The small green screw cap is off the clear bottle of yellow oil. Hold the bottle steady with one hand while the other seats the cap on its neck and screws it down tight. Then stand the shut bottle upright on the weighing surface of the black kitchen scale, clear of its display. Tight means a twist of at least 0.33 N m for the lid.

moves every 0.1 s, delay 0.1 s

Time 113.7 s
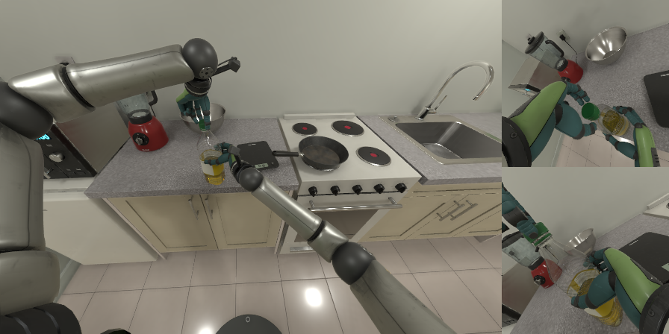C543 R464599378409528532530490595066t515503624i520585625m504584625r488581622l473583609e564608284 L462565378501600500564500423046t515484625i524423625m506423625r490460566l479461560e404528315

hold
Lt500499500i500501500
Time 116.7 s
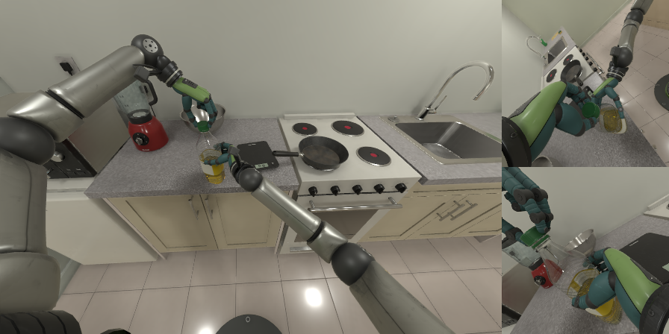C543 R464598377409528532530489595067t514502625i521584626m504583625r487581622l473583609e563608284 L463566378500600501400500503027t520474624i524430626m506435625r490457556l478458551e396542314

L500501500499512501500
L500501499500509501500
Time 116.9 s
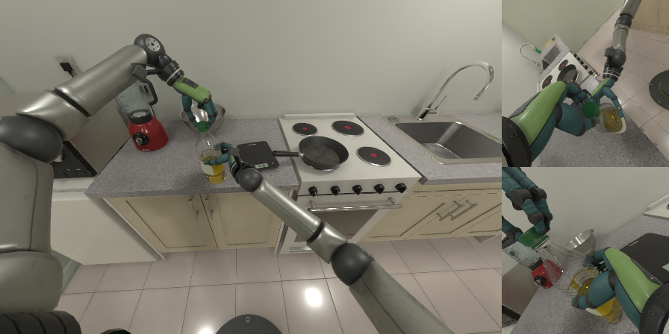C543 R464598377410528532531489595067t514502625i521584626m504584625r487581622l473583609e563608284 L463566378500600501401500513026t522474624i523430626m506436624r490457556l478458551e399542315

Rr500498500 L499500499500506501500t494463484m500513494
L499501499500505501500
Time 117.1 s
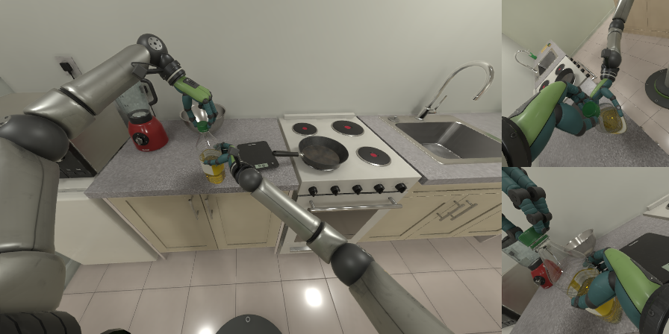C543 R464599377410528533531489594067t515502625i521584626m504584625r487581622l473583609e563609284 L463566378501600501402500520026t523474624i523430626m505437624r490457556l478458551e400542316

L499501499500505501500t492463484
Rt503519500 L499501499499506501500
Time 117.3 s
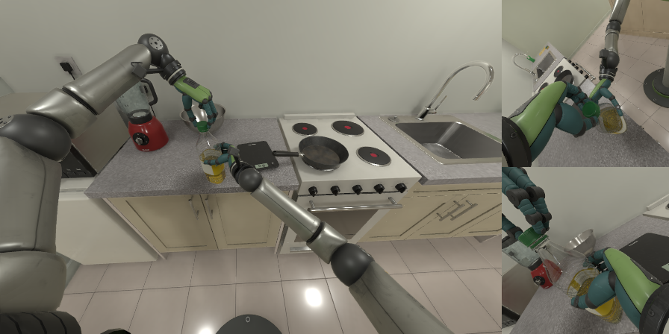C543 R464599378410528533531489594067t515502625i521584626m504584625r487581622l473583609e563609284 L463566378501600501403500523026t523474624i523430626m505437624r490457556l478458551e401542317

L499501500499506501500t490463484
R500500500500500500500 L500500500500498500500
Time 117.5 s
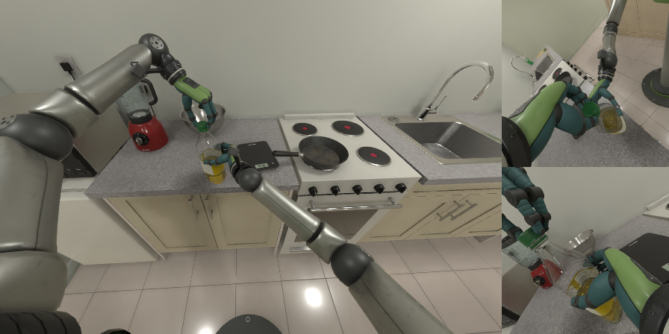C543 R464599378410528533531489594067t515502625i521584626m504584625r487581622l473583609e563609284 L463566378501600501404501526026t523474624i522430626m505437624r490457556l478458551e402542318

hold
Lt489463483
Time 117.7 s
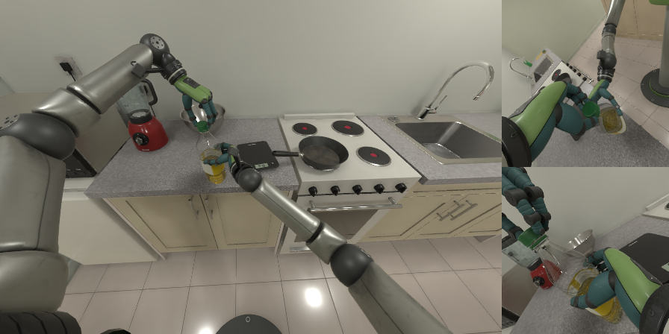C543 R464599378410528534532489594067t516502625i521584626m504584625r487581622l473583609e562609283 L463566378501600500403501526026t522474624i522430626m505437624r490457556l478458551e402542317

hold
Rt500519500
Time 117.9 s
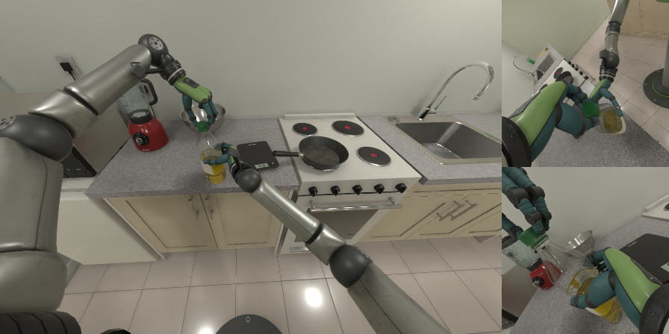C543 R464599378410528534532488594067t516502625i520584626m504584625r487581622l473583609e562609283 L463566378502600501403501524026t521474624i523430626m505436624r490457556l478458551e401542317

Lt496477493i500515496m501508497
Lt499496499i500503499m500501499
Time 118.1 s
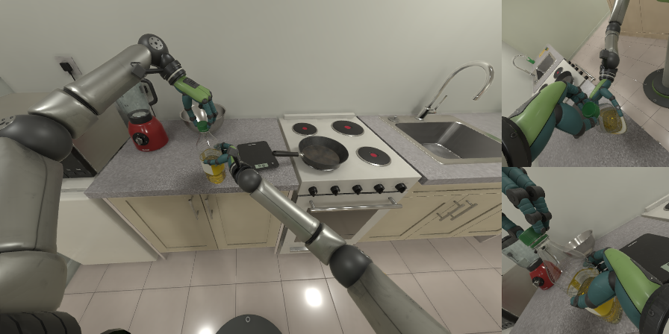C543 R464599378410528534532488594067t516502625i520584626m504584625r487581622l473583609e562609283 L463566378501600501403501524026t520474624i523430626m505436624r490457556l478458551e401542317

Lt500501500i500499500m500499500
Lt499501500i499499500m500498500
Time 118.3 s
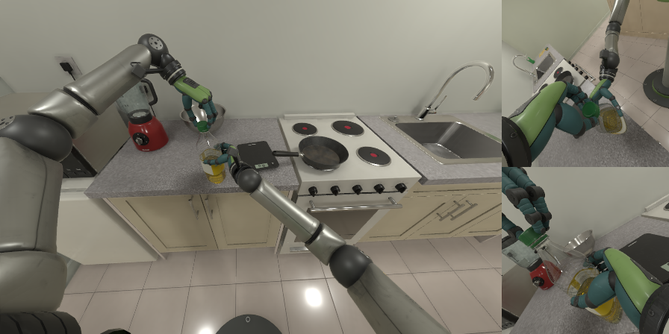C543 R464599378410528534532489594066t516503625i520584626m504584625r487582622l473583609e562609283 L463566378501600501403501524027t522475624i523429626m505436624r490457556l478458551e401542317

Lt498501500i500498500m500498500
Lt499502500i500498500m500497500
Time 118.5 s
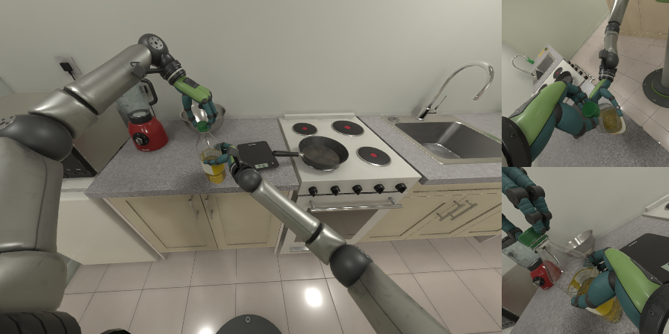C543 R464598378410528534532489594066t515503625i520584626m504584626r487582622l473583609e563609284 L463566378501600501403501524030t522476624i523428626m505435624r490457556l478458551e401542317

Lt497508500i500493500m500491501r500502502l500501502
Lt496511500i501490500m501485501r500501503l500501503
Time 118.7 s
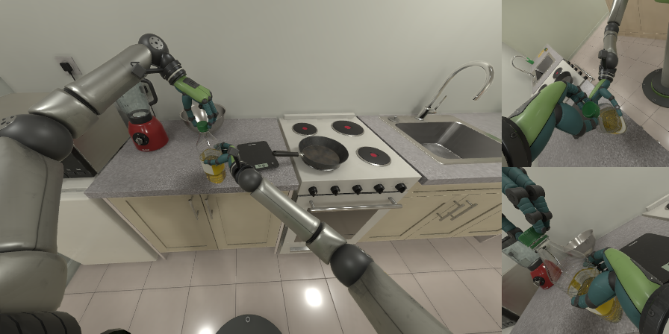C543 R464598378410528533531489594066t515503625i521584626m504584626r487582622l473583609e563609284 L463566378501600501403501525032t521477625i522426626m505433624r490457556l478458551e401542317

Rt500517499m500496499r501496500 Lt496508500i501493500m501489501r500502507l501502506
Lt497503500i501499500m501495500l500501504
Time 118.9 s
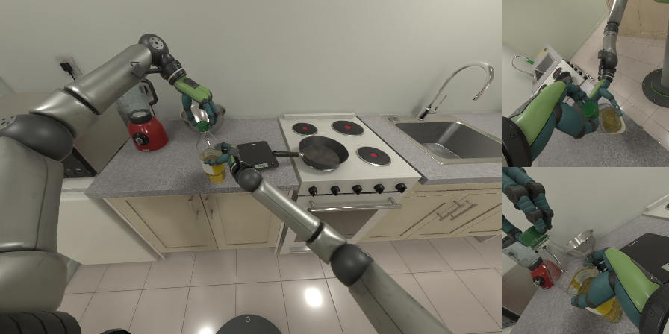C543 R464599378410528533531489594066t515503625i521585626m504585626r487582622l473583609e563609284 L463566378501600501403501525045t519483625i523421626m505426625r490458557l478459552e402542317

Lt498500500i500503500r500501503l500500503
Lr500500502l500500502
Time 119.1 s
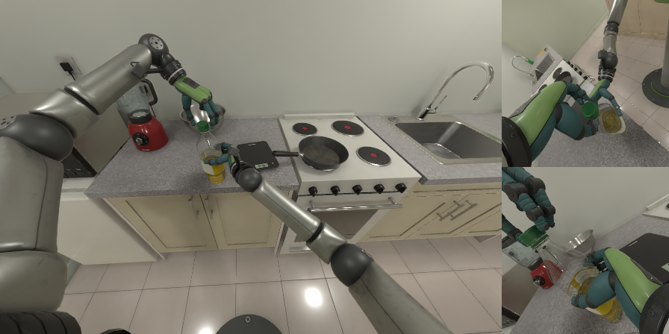C543 R464599378410528533531489594066t515504625i521585626m504585625r488582622l473583609e563609284 L463566378501600501403501525052t517486625i523418626m506420626r490459562l478460556e402542317

L500496500r500500502
L500486500t499500500r500500502
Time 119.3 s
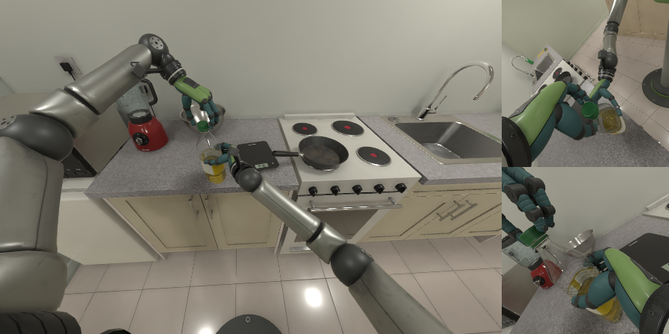C543 R464599378410528533531489594066t515504624i521585626m504585625r488582622l473583609e563609284 L463566378501600501403501525051t516486625i523420626m506421625r490460563l478460557e402542317

L498475498500499500500r500500502l501500501
L492466494500496500500r500500502
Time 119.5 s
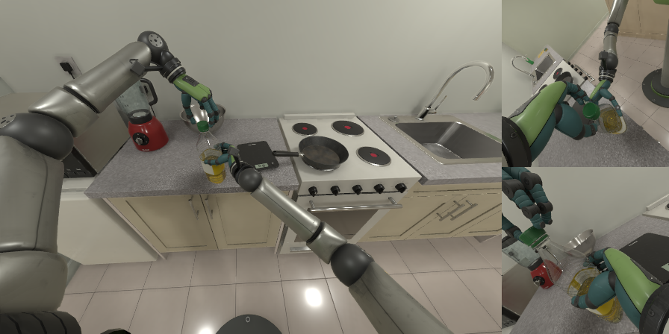C543 R464599378410528533531489594066t515504624i521585626m504585625r488582622l473583609e563609284 L463563378501600501403501525051t516486625i523421626m506421625r490460564l478460558e402541318

R500496500 L483466490500491501500
R500487500e506489508 L474475485500486501500l500501501e474491480
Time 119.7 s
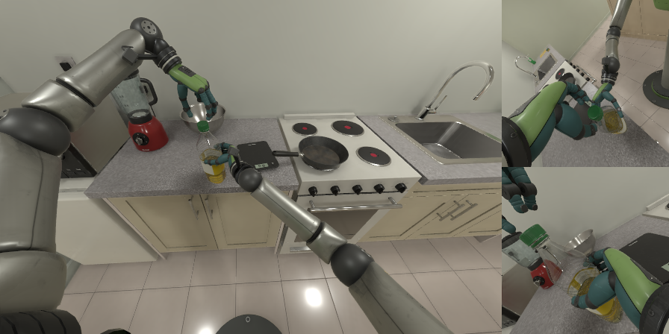C543 R464599378410528533531489594066t515504624i521585626m504585625r488582622l473583609e563609284 L461556377501600501402501522051t515486625i523421626m506421625r490460565l479460559e402539317

R502478502e512481514 L470484481500484500500e466496474
R509472508e514477515 L471490480499485500500e468501474
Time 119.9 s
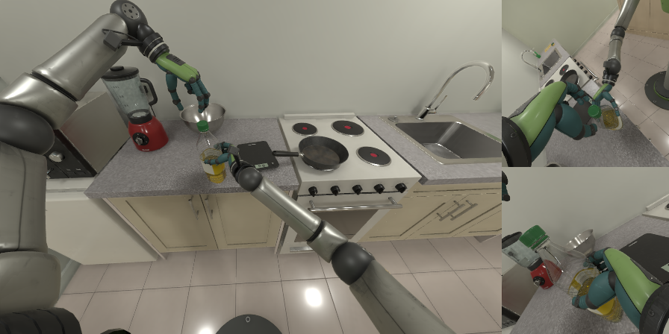C543 R464597378410528533531489594066t513503624i520585626m504585625r488582622l473583609e564607285 L455550374500600501401500512051t515486625i523421626m506421625r490460566l479460559e396536313

R519475518e516476514 L473492483499485500500
R528485527500499500500e519476513 L477492486499487500500
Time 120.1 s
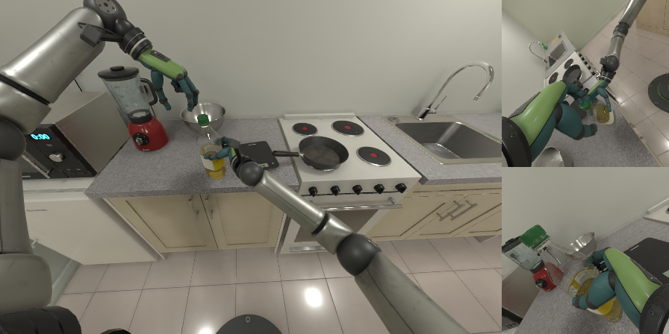C543 R466591379410528533531489594066t513503624i520585626m504585625r488582622l473583609e567602289 L449547369500600501400500500051t515486625i523421626m506421625r490460566l478461559e389537307

R534495531e521476511 L482494488500490500500
R536498533e519474510 L487495491500493501500
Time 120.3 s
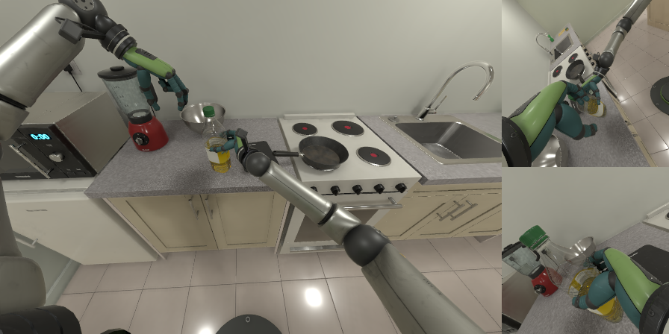C543 R472588385410528532531489595066t513503624i520585626m504584625r488582622l473583609e571597291 L444546366500600500401500489051t515486625i523421626m506421625r490460566l478461559e384537302

R536498534500500501500t503517500i501491499m500496500e517470511 L490497494499495500500
R536498533 L495499497499498500500
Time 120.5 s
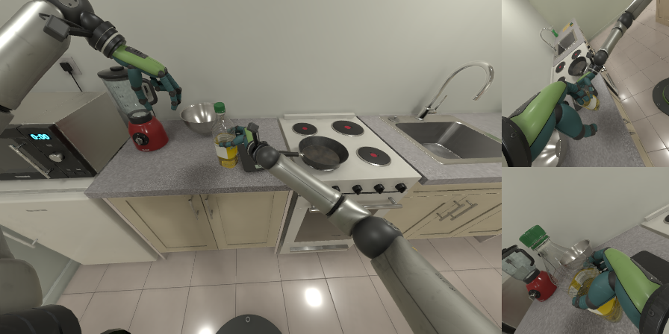C543 R479588392409528532530489595066t513503624i520585626m504585625r488582622l473583609e575591294 L440545364499600500401499484051t515486625i523421626m506421625r490460566l478461559e382537299

R535499533499499500500
R534499532
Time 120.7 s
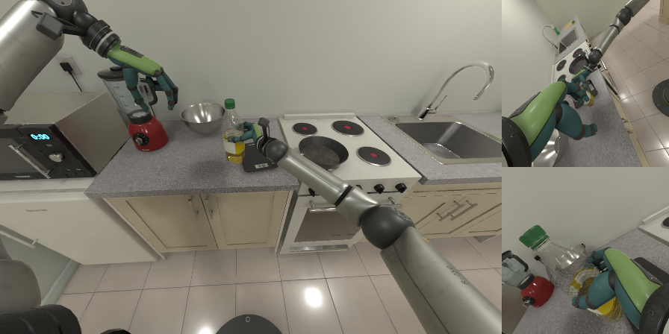C543 R487588400409527532530490595066t514503624i521584625m504584625r488582622l473583609e578584296 L439544363500600499402499482051t515486625i523421626m506421625r490460566l478461559e381538298

R532498530
R529499527500500501500
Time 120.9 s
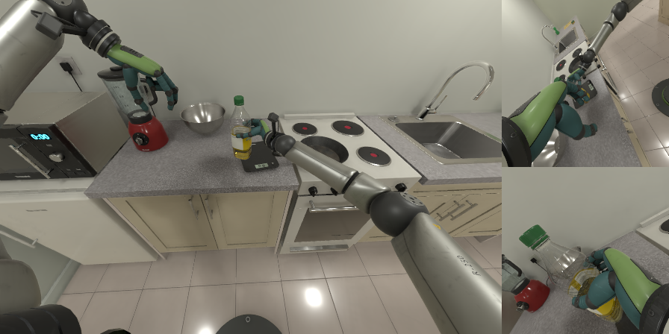C543 R494588407409528531529490595066t514503624i521584625m504584626r488582622l473583609e580574299 L439544363499600499402499482051t515486625i523421626m506421625r490460566l478461559e381537298

R526498524
R523500520
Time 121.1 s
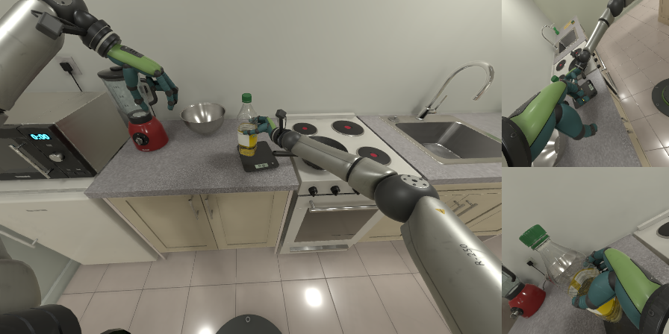C543 R501588413409527530529490595066t514503624i521584625m504584626r488582622l473583609e578564302 L439544363499600499402499482051t515486625i523421626m506421625r490460566l478461559e381537298

R516503515
R508508508
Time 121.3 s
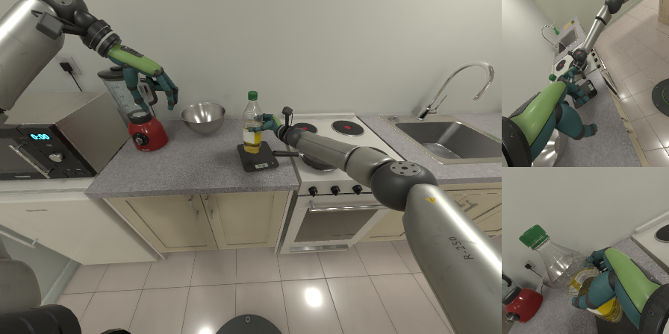C543 R506588417409527530529490595066t514503624i521584625m504584626r488582622l473583609e573558303 L439544363499600499402499482051t515486625i523421626m506421625r490460566l478461559e381537298

R503508503 L500500500
R501506500t504518501r500496499
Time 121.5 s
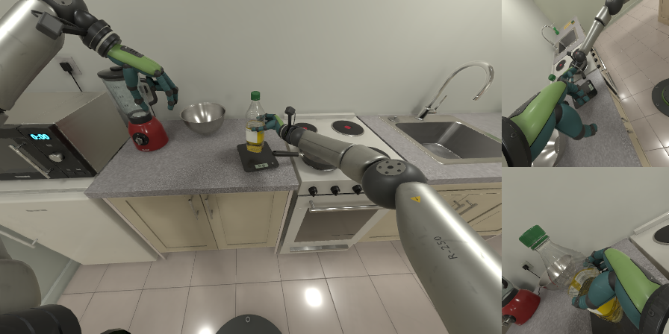C543 R508590419409527530529490595066t514503624i521584625m504584626r488582622l473583609e569559304 L439544363499600499402499482051t515486625i523421626m506421625r490460566l478461559e381537298

hold
hold
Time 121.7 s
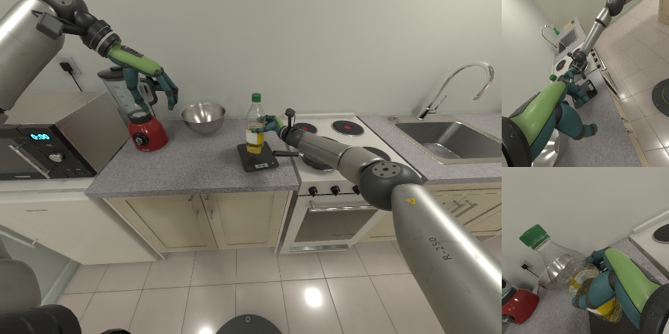C543 R508591420409527530529490595066t514503624i521584625m504584626r488582622l473583609e569560304 L439544363499600499402499482051t515486625i523421626m506421625r490460566l478461559e381537298

hold
R500500500
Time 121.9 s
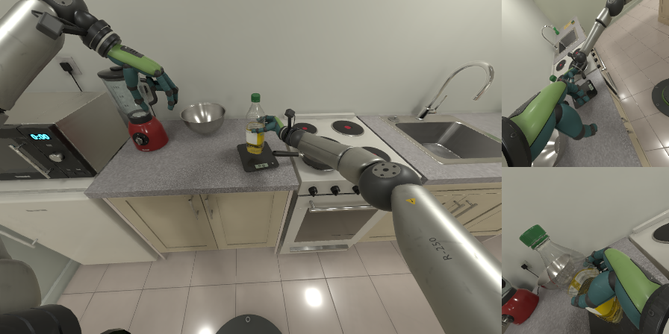C543 R508591420409527530529491595066t515503625i521584625m504584626r488582622l473583609e569560304 L439544363499600499402499482051t515486625i523421626m506421625r490460566l478461559e381537298

R500502500e500506499
R500504500e499508499
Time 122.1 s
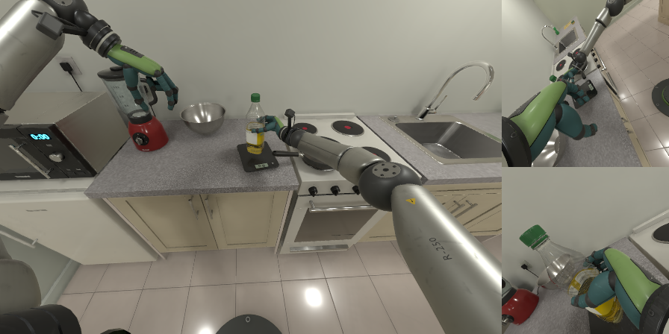C543 R508591420409527530529491595066t515503625i521584625m504584626r488582622l473583609e569560304 L439544363499600499402499482051t515486625i523421626m506421625r490460566l478461559e381537298

R501504500e499507499
R500504500t501517500r500497500
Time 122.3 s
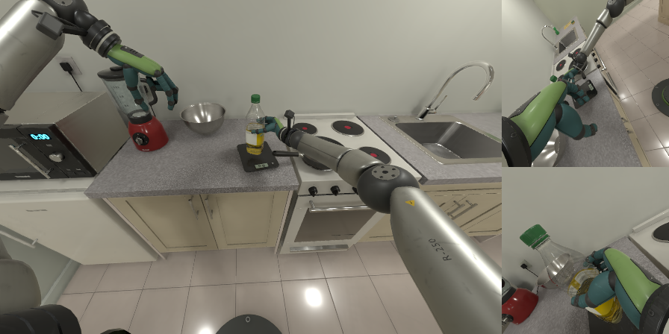C543 R508593420409527530529491595066t515503625i521584625m504584626r487582622l473583609e568562304 L439544363499600499402499482051t515486625i523421626m506421625r490460566l478461559e381537298

R500505500
R500504500
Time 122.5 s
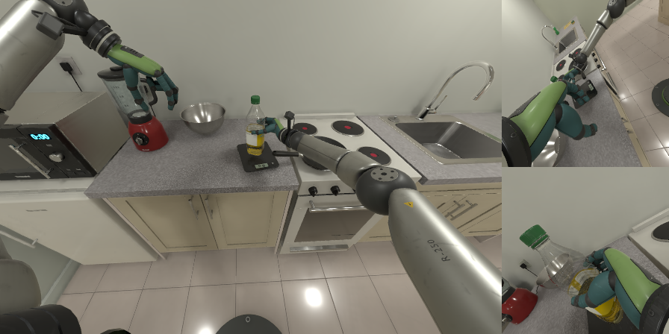C543 R508594420409528530529491595066t515503625i521584625m504584626r487582622l473583609e568563304 L439544363499600499402499482051t515486625i523421626m506421625r490460566l478461559e381537298

R501504500
R500506499
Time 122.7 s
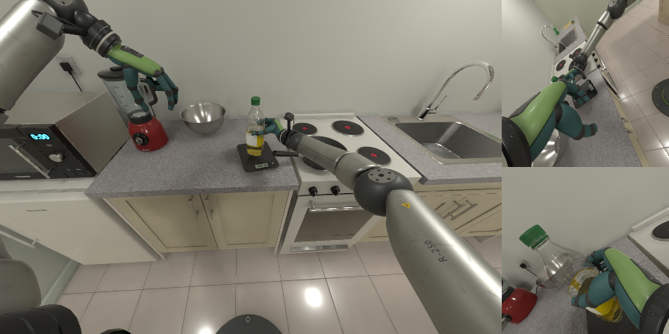C543 R508595420409527530529490595066t515503625i521584625m504584626r487582622l473583609e568564304 L439544363499600499402499482051t515486625i523421626m506421625r490460566l478461559e381537298

R500499500t500519499i500489500m500495500l500498500
hold
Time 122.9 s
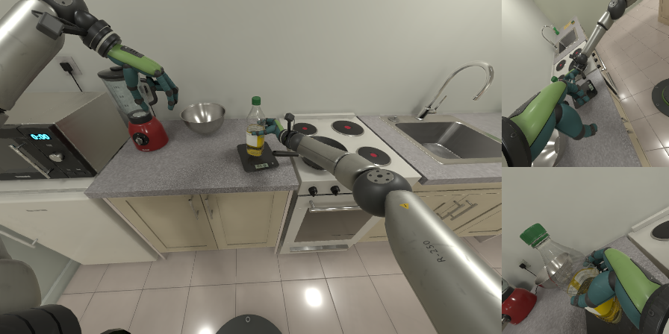C543 R508595420409527531529490595066t517503625i521585625m504584626r488582622l473583609e567565304 L439544363499600499402499482051t515486625i523421626m506421625r490460566l478461559e381537299

hold
R499499499
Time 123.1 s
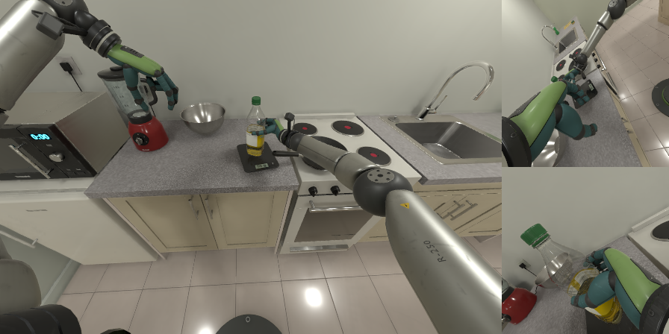C543 R508595420409527530529491595066t516503625i521585626m504584626r487582622l473582609e567564304 L439544363499600499402499482051t515486625i523421626m506421625r490460566l478461559e381537298

hold
hold
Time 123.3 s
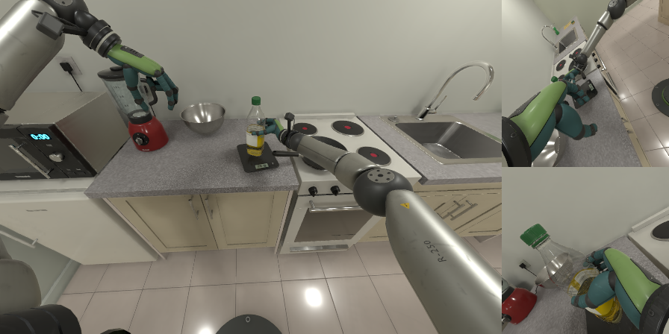C543 R508595420409527530529491595066t515504625i521585626m504584626r487582622l473582609e568564304 L439544363499600499402499482051t515486625i523421626m506421625r490460566l478461559e381537298

hold
R500501500
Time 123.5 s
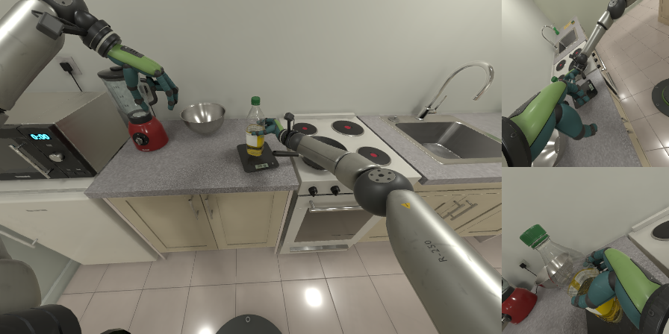C543 R508595420409527530529491595066t515504625i521584626m504584626r487582622l473582609e568564304 L439544363499600499402499482051t515486625i523421626m506421625r490460566l478461559e381537298

hold
hold
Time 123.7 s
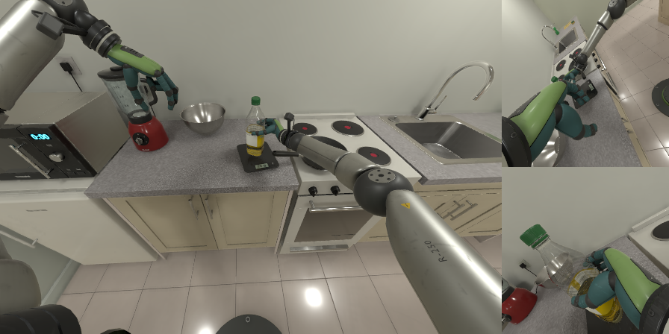C543 R508595420409527530529490595066t515504625i521584626m504584626r487582622l473582609e567564304 L439544363499600499402499482051t515486625i523421626m506421625r490460566l478461559e381537298

R500499500
Rt499518499i500489499
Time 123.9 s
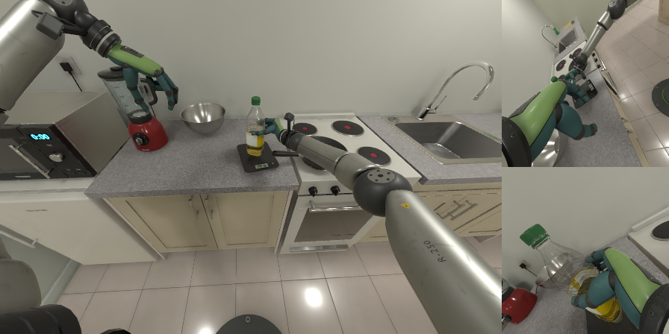C543 R508595420409527530529490595066t515504625i521585626m504584626r487582622l473582609e567564304 L439544363499600499402499482051t515486625i523421626m506421625r490460566l478461559e381537299

hold
hold
